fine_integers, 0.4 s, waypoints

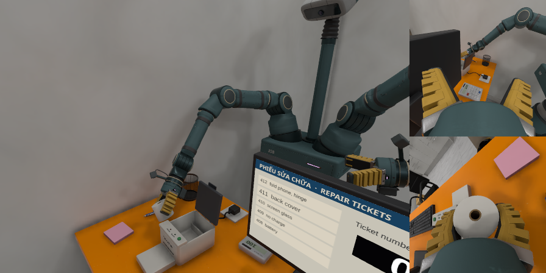R 802 -160 837, 71 27 -65, -10 -87 -48, 57. L 506 298 1083, 34 -93 -15, -94 -34 -3, 87. Camera 1150 456 1356, -63 -70 -32, -75 66 1
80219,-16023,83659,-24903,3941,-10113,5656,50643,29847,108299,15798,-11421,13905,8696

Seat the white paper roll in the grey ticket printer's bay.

79139,-15798,84965,-23333,9210,-7973,4658,50605,29862,108319,15798,-11422,13907,8702
